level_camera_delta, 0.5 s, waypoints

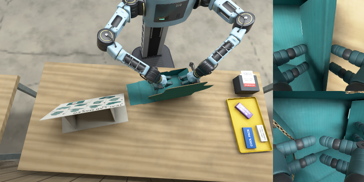R 185 1008 387, 45 89 8, 87 -46 17, 4, tips 19 -11 110, 19 9 109, -19 9 109, -19 -11 110. L 338 1043 414, -23 97 -5, 96 23 19, 34, tips 19 26 111, 19 -25 112, -19 -25 112, -19 26 111. Base. Camera 1857, 0 95 32, 100 0 0

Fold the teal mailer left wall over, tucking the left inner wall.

R513509499502499497501t499499502i500500500m500500500r500496503 L504538500503500489485t500492495i500509494m500509494r500490495 B500500500
